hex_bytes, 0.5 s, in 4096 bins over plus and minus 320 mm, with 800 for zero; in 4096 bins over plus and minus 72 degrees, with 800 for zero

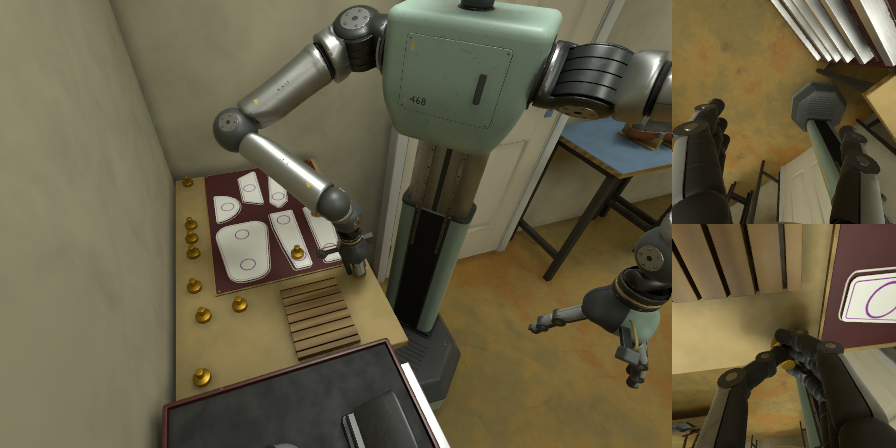R 71 781 667, 16 98 15, -32 -9 94, 2, tips 0 -7 144, 23 -1 144, 0 13 147, -23 7 146. L 433 560 309, 0 100 1, -86 0 51, 126, tips 0 76 145, 23 -74 147, 0 -74 147, -23 -74 147. Base. Camera 1676, 1 67 74, 100 -2 0

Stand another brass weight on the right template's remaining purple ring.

8A7A2273B80283D804FFF80081C7F08007EE7F68007F07F88007F77FC7FE8027FF800800800000800800800800800800800800800800800800800800800
